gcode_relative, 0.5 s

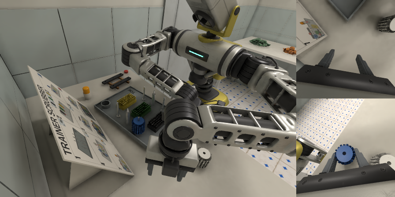R 208 225 61, -45 46 -77, 72 70 0, 53. L 491 250 112, 0 0 -100, -68 73 0, 68. Base. Camera 664 355 511, -51 -60 -61, -79 61 7

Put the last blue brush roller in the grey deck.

T1 G91 G1 X16.9 Y-103.0 Z57.8 A0.0 B0.2 C32.8 S42.7
